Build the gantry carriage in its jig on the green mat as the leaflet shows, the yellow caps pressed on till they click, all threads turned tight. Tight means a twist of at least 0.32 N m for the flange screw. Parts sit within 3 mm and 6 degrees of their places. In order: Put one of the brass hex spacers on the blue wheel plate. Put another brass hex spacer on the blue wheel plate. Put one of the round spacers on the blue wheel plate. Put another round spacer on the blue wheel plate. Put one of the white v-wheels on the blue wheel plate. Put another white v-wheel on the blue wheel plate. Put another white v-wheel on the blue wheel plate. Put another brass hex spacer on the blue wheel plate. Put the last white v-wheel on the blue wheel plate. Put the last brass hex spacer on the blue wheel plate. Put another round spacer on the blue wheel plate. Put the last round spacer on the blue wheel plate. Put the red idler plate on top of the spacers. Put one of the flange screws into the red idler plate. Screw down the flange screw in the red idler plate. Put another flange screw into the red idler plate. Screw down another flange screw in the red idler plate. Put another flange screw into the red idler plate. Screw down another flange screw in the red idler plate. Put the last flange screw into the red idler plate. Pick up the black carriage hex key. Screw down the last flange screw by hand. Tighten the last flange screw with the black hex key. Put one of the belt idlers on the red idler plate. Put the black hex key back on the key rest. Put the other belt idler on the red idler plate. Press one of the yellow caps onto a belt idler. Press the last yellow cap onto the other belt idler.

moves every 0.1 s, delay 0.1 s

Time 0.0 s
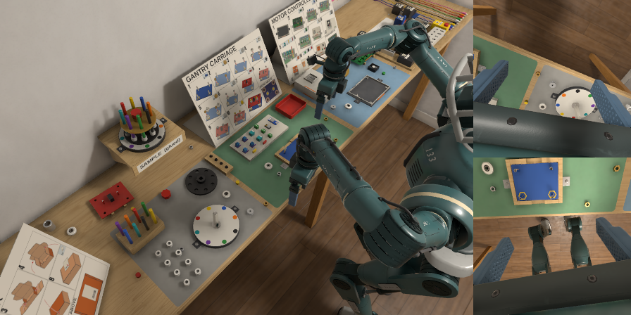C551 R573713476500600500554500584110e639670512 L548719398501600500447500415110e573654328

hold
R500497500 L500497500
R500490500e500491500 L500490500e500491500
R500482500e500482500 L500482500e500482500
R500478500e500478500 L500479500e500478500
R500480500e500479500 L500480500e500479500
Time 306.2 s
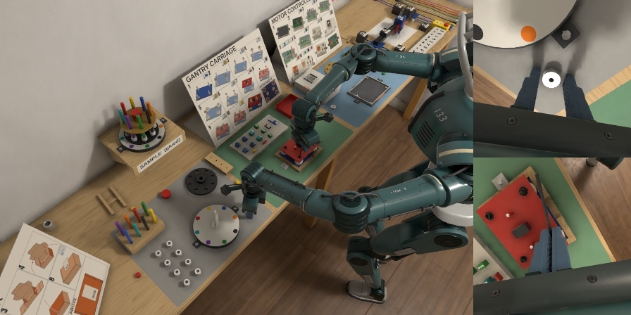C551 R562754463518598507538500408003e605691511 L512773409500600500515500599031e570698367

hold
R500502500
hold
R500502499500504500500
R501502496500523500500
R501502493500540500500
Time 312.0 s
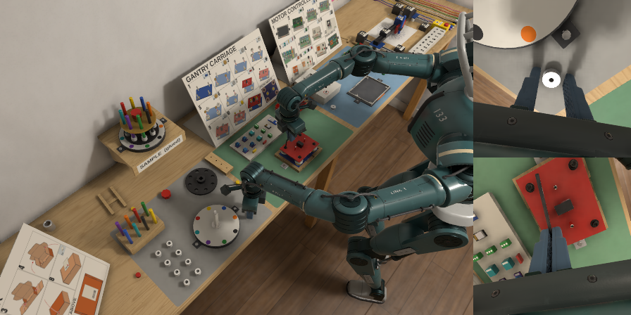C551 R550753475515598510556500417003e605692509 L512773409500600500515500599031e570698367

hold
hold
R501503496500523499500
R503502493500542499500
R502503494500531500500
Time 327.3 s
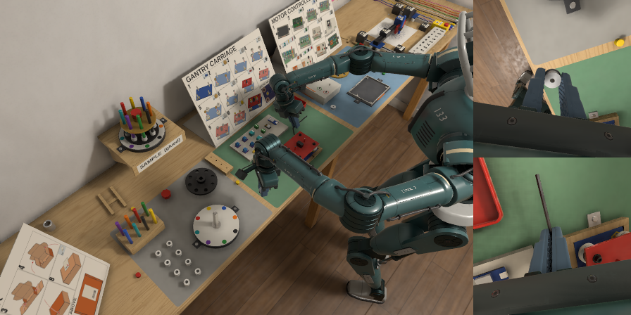C551 R559767504538592493569467436003e610703525 L523748416499600500469500595020e572685361

R495504504504500503500 L505498503500496499500
R495505504504500503500
R496505503503500503500
R497507503503500503500
R497508503503500503500
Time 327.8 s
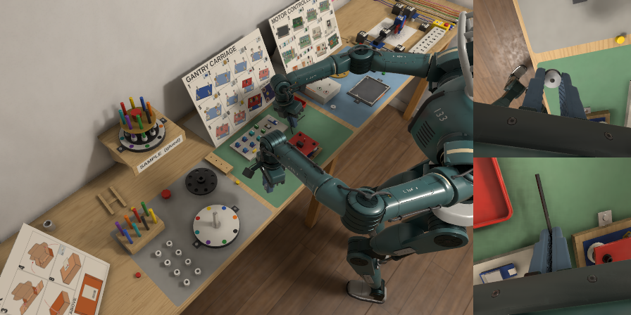C551 R557769507532595499571475434003e611702526 L526746417500600500462500592020e573684360

R497508502503500503500
R498508500503500503500
R499508500503500503500
R499504502503501502500
R499494502
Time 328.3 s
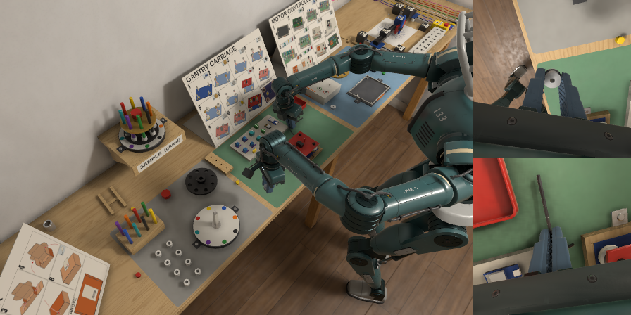C551 R556772507527596503572482433003e611703527 L525747417500600500462500592020e573684360

R499484500501500501500
R500487500
hold
hold
hold
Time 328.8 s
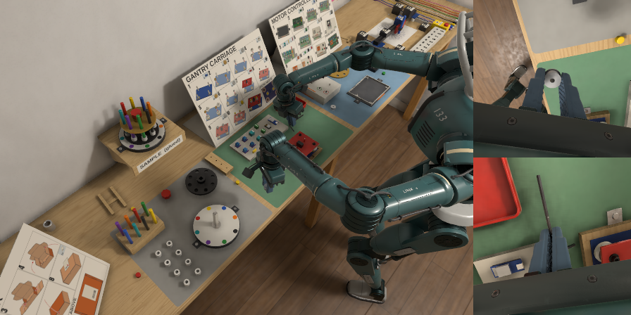C551 R556768508526596505572483433003e611700529 L525747417500600500462500592020e573684360

R501480502499494501500
R503460507499487502500
R509452518499481503500
R515455528499476503500
R521466540498474503500
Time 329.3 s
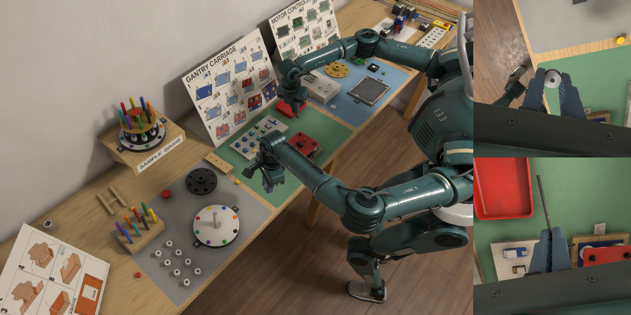C551 R559749515520598510588486455003e617689540 L525747417500600500462500592020e573684360

R526479548498474503500
R529490552497474503500
R530495552497475503500e545494538
R529497552497475502500
R529497552497475502500
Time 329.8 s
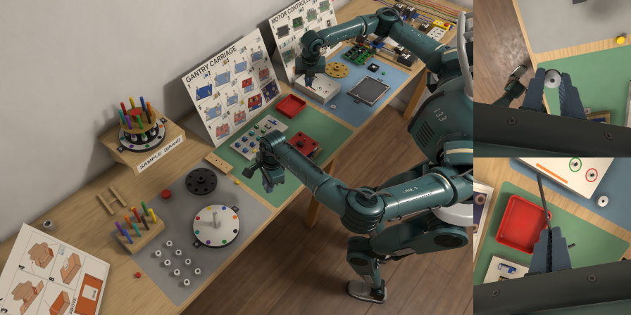C551 R575742543509599512599491504003e641685562 L526747417500600500462500592020e573684360

R529496552497475502500
R530496551497475502500
R530497551496475501500
R530497552496475500500
R530497551496475500500
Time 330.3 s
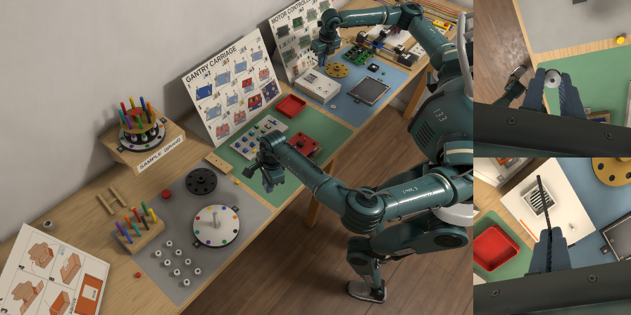C551 R591740573501600507587496550003e666687572 L525747417500600500462500592020e573684360

R530497550496475501500
R528497546497477500500
R524497540498480500500e516498501
R517498529498486500500
R510499518499491499500
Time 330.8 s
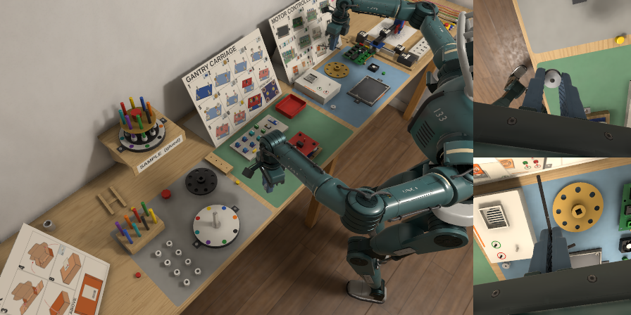C551 R604739595499600501563500578003e677688574 L525747417500600500462500592020e573684360

R504499508
hold
hold
hold
hold
B499497500
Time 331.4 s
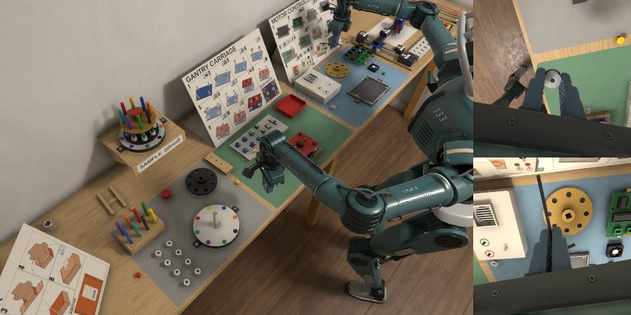C551 R606738598500600500558499581003e677688574 L525747417500600500462500592020e573684360

B498493500
B497488500
B496484500
B495479500
B494475500
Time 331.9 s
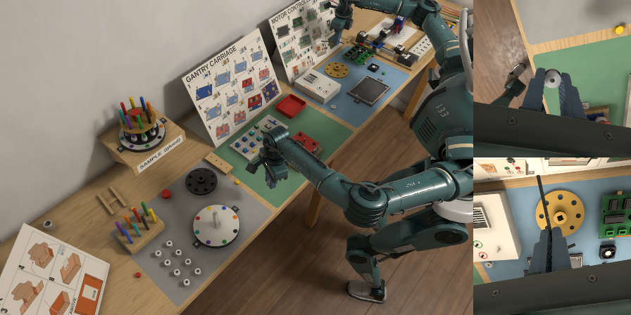C551 R609738603501600500558499581003e680688578 L529747422500600500462500592020e575684364

B493472499
B493470499
B492467500
B492465500
B491464500
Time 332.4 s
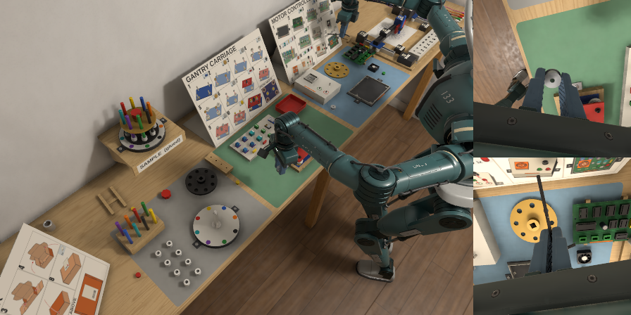C551 R620738620500600500559499581003e691688595 L539747439500600500462500592020e586684381

B491464500
B491464499
B491465499
B492467500
B493469500
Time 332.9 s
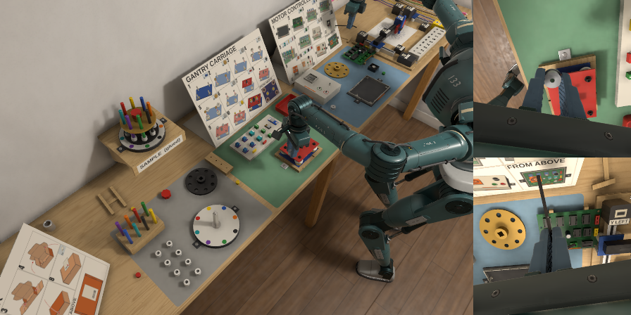C551 R630739635500600500559500581003e700688609 L549747455500600500462500592020e595684396

B493471500
B493474500
L500500500 B494478500
B496483499
B497487499
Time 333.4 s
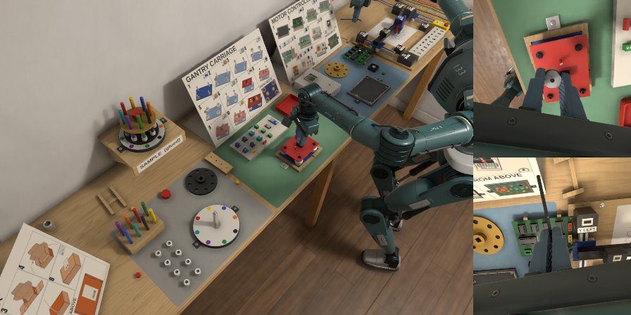C551 R639738648500600500559500581003e709688622 L557747467500600500462500592020e604684409

B498492500
hold
R500500499
hold
hold
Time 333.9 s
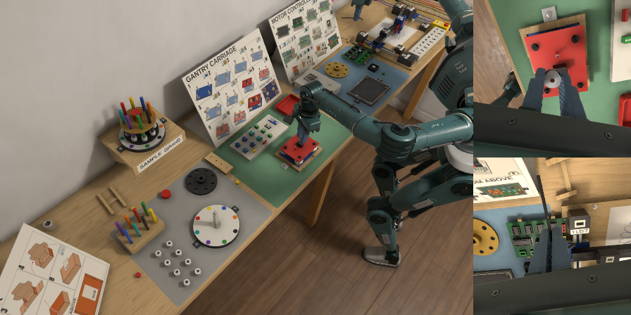C551 R640738650500600500559499581003e711688626 L559747470500600500462500592020e606684412

hold
R505506506508497499500 L498509501
R509513513517495499500 L495516502500501500500
R508522515521494499500 L497512502
R504528514520495499500 L499503501
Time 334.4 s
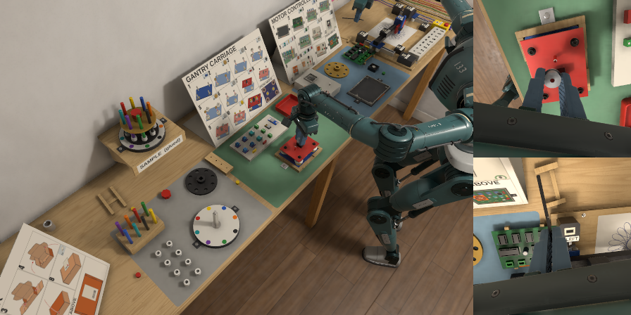C551 R643744655501598521553482583003e716689626 L557751470500600500463500593020e605686414

R498531510516496499500
R492533505511497500500
R487533501506499500500
R486529500503500500500
R491517499
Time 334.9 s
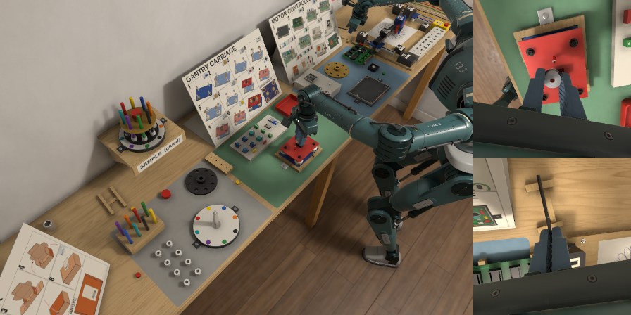C551 R638762657500592539550466580003e711693626 L557751470500600500463500593020e605686414

hold
R500500500
hold
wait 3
L500500499
hold
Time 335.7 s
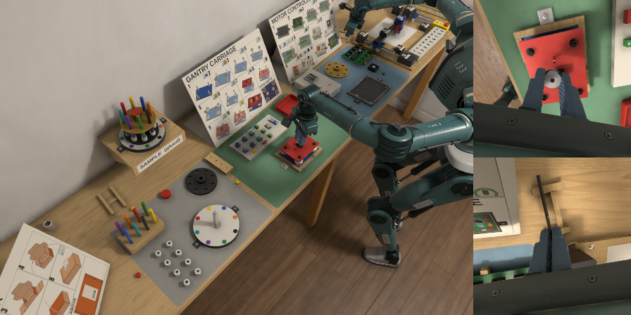C551 R638763657500592539550466580003e710694626 L557751470500600500463500593020e605686414

hold
hold
R498508504500499500500 L495505499
R495516507501498500500 L491510498
R495518506501498500500 L494511498
R497515504 L498507499
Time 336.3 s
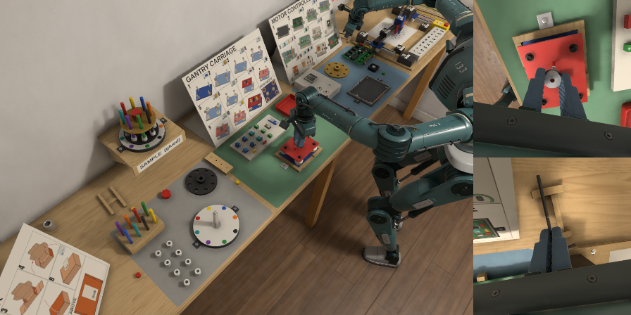C551 R636768659500592540548465581003e707695625 L555754469500600500463500593020e605688415

R499512502 L500505500
R499510501500499500510 L500505500
R500506500 L500505500
R500504500499500500500 L500505501
hold
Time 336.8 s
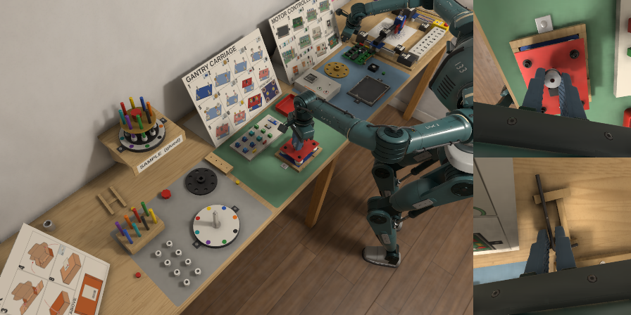C551 R636772660499591540547465581012e707697625 L555757469500600500463500593020e604689415

hold
hold
R499502498499500500519
R499494495
R498484489
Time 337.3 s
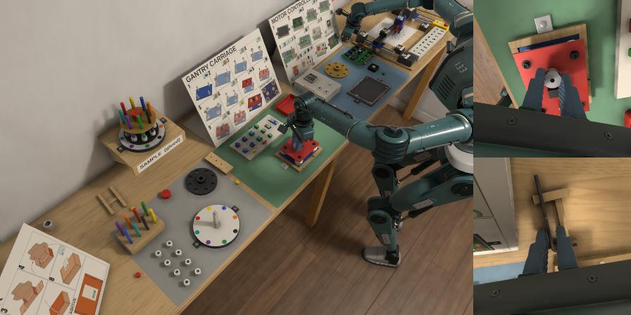C551 R636771660499592540548466581022e707696625 L555757470500600500463500593020e604690415

R499468489499500500500
R498459487497499500500
R494463474496499500500e501487500 Le501500500
R488472459495499499500
R485485450494499499500
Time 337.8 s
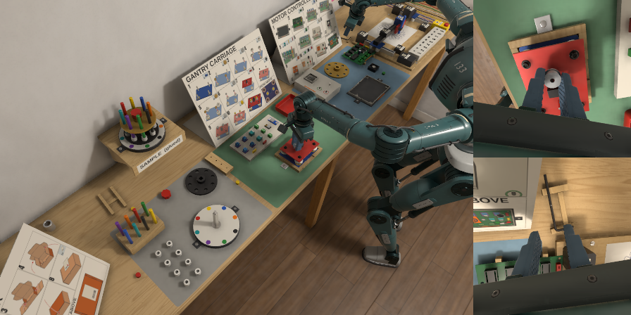C551 R634754649498594535547470583031e708691626 L555757470500600500463500593020e604690415

R485495446494500500500
R485500445495500500500
R484500444495499499500
R484501444495499499500e474497494
R484501445495500500500e472497493
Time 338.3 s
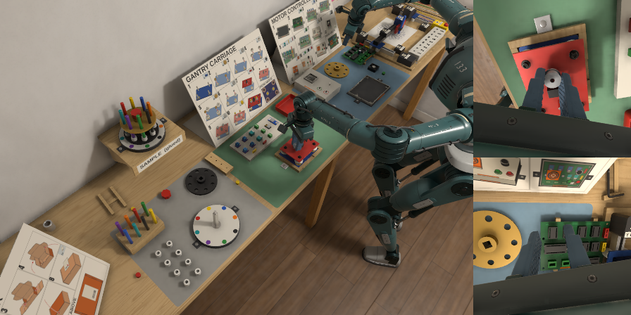C551 R625751619499597526545478586031e697690624 L555757470500600500463500593020e604689415

R484500445495500500500e470498491
R484500444494499500500
R484500444494499500500
R484500445495500500500
R484500445495500500500
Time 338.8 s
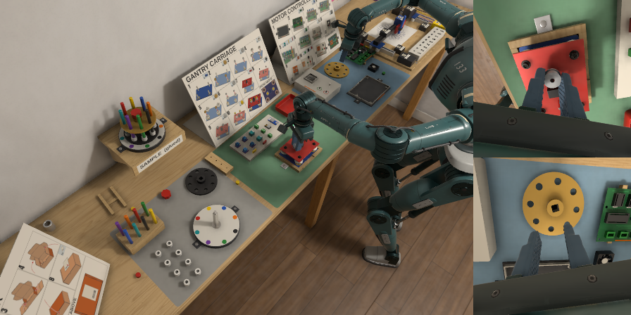C551 R616752587499599516545486588031e679690617 L555757470500600500463500593020e604690415

R484501444494499499500
R484501445494499500500
R484500445495500500500
R484500445495500500500
R485501446495500500500
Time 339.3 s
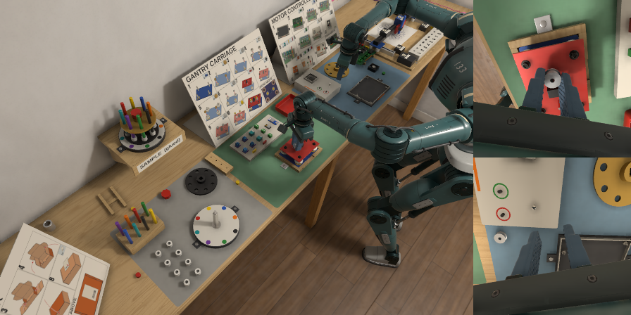C551 R608752556500600506544494590031e660693603 L555757470500600500463500593020e604690415

R489508459496500500500e479504477
R493515475496500500500
R497512489 L500500500
R499504497
hold
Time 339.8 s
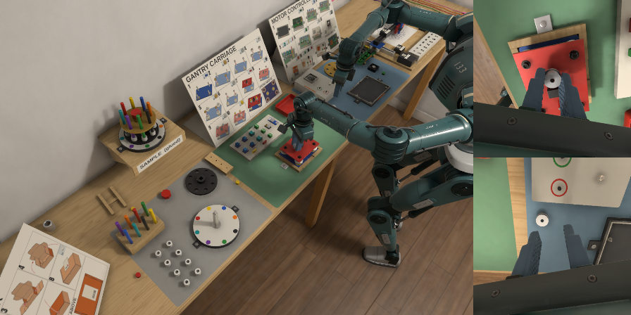C551 R604756540500600500544500590031e654695596 L555757470500600500463500593020e604690415

hold
R498513496500495500500 L500508500
R496526491500491500500 L500515500500500500510e499502503
R496532490500491500500 L500511500500500500506e499501502
R498531493500493501500
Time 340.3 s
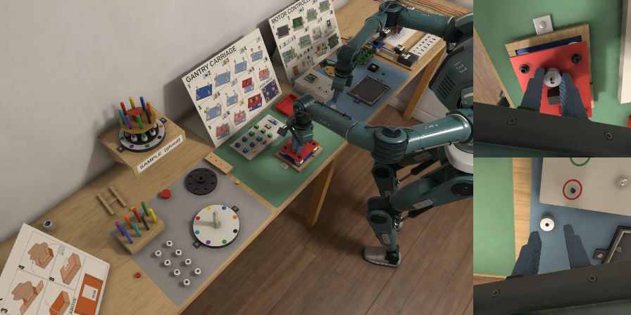C551 R602764538500600500536500593031e653698594 L555762469500600500463500593026e604691415

R500526496 L500500500
R500519499500499500469
R499510501500500500500
hold
hold
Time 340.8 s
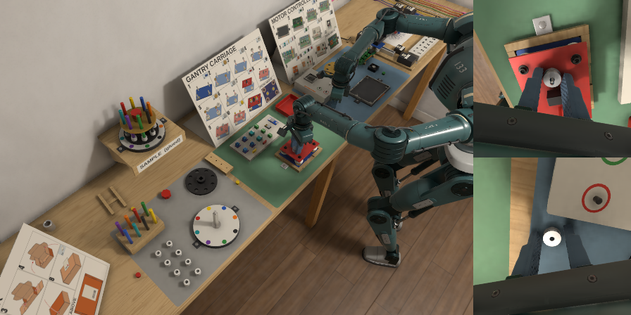C551 R602774536500600500532500595031e652704591 L555761469500600500463500593026e604691416

hold
R500502500
L500498500
L500485500
L499471496500499500500
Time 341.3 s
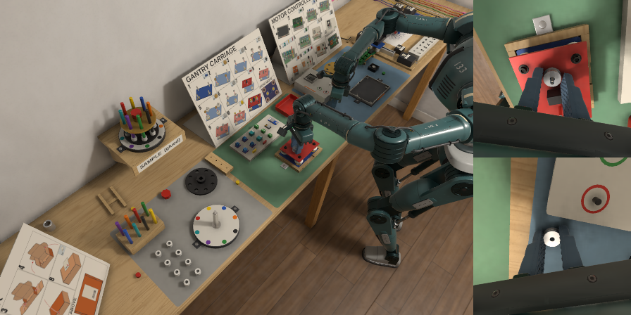C551 R602774536500600500532500595020e652704591 L555759470500600500463500593026e604690415

L499472477500495500500
R500500500 L498479456500491500500
R500490500500501500500 L497486444500490500500e517494464
R501477499500504500500 L498489442500490499500e519494466
R503468496500515500500 L499489441500489499500
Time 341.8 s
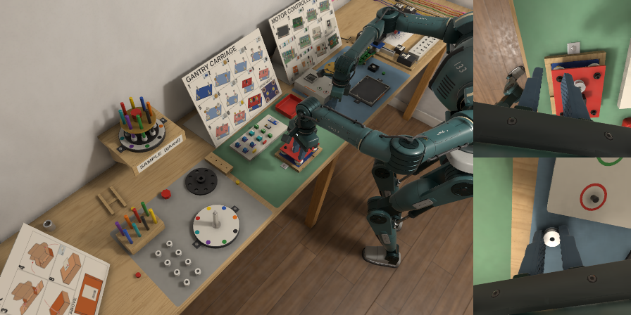C551 R602771536500600500533500594020e652703592 L554748450500600500451500587026e610686403

R505465492500526500500 L498489441500489500500
R505464490500532500500 L497490441500489500500
R506466490500534499500 L498490441499489500500
R505470491500530499500 L498489441499490500500
R504476493500524500500 L498489441500490500500e514498485
